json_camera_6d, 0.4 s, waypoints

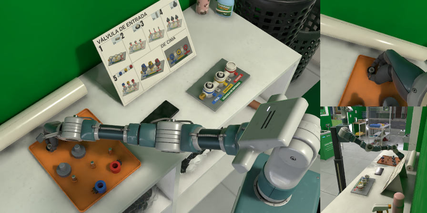R -408 143 1374, -30 70 64, -55 -68 49, 13, tips 16 27 124, 16 66 125, 6 44 74, -10 40 66, -21 39 60. Base. Camera 2127, 1 -58 -81
{"arm": {"position": [-0.408, 0.143, 1.374], "rotation": [-0.780, 0.207, -0.590, -0.548, -0.681, 0.486], "gripper": 0.013, "thumb": [0.016, 0.027, 0.124], "index": [0.016, 0.066, 0.125], "middle": [0.006, 0.044, 0.074], "ring": [-0.010, 0.040, 0.066], "little": [-0.021, 0.039, 0.060]}, "base": [0.000, 0.000, 0.000]}

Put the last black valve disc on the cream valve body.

{"arm": {"position": [-0.408, 0.143, 1.375], "rotation": [-0.780, 0.207, -0.590, -0.548, -0.681, 0.486], "gripper": 0.005, "thumb": [0.015, 0.032, 0.124], "index": [0.016, 0.060, 0.125], "middle": [0.006, 0.044, 0.074], "ring": [-0.010, 0.041, 0.065], "little": [-0.021, 0.039, 0.059]}, "base": [0.000, 0.000, 0.000]}
